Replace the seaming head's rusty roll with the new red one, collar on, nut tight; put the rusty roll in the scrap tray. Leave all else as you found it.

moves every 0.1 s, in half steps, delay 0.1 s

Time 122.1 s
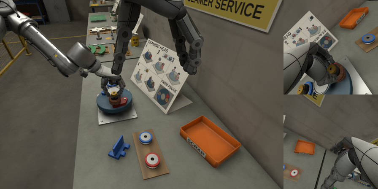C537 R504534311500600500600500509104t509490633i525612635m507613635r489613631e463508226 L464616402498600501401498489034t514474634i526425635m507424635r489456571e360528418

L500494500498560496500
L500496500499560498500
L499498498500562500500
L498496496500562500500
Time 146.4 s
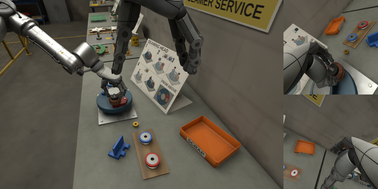C537 R504534311500600500600500509104t509490633i525612635m507613635r489613631e463508226 L464620402499600500401499512045t514480634i526419635m507419636r489456571e361531419

hold
Lt501497500i500502500m500504499
Lt501495500i500504500m500506499
Lm500505500
Lt501496500i500504500m501500500
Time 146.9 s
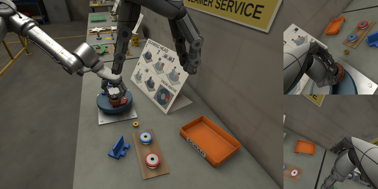C537 R504534311500600500600500509104t509490633i525612635m507613635r489613631e463508226 L464620402500600500401500512040t514477634i526421635m507421635r489456571e361531419

Li500504501m500499500
Lt500497500
Lt501497500i500499500
Lt500501500i499502499m500501499
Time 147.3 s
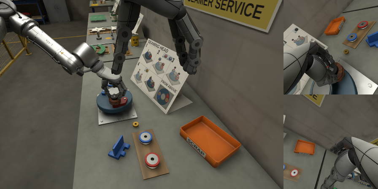C537 R504534311500600500600500509104t509490633i525612635m507613635r489613631e463508226 L464620402500600500401500512036t514474634i526423636m507420636r489456571e361531419

Lt500495499i499505499m500504499r500500499
Lt501491498i499508499m500506499r500500497
Lt500494499i499506499m500503499
Lt500494499m500502500r500500497
Lt500492499i500505499m500501500r500499497
